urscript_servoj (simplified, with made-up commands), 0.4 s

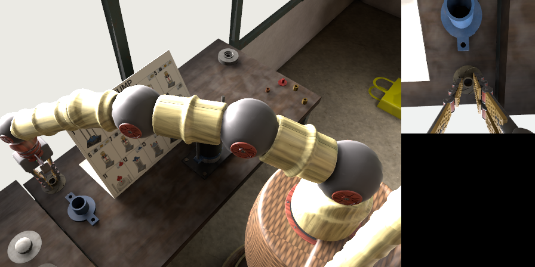R joints -19 69 14 37 0 59 28, 807 263 30, 0 0 -100, 16 99 0, 25. Torso joints 256. Base. Camera 82 470 1060, 33 -49 -81, -84 -55 -1
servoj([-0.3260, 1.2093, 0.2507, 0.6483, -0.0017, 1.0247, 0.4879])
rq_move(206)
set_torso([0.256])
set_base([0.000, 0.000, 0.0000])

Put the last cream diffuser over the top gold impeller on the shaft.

servoj([-0.3261, 1.2028, 0.2510, 0.6520, -0.0019, 1.0275, 0.4881])
rq_move(254)
set_base([0.000, 0.000, -0.0001])
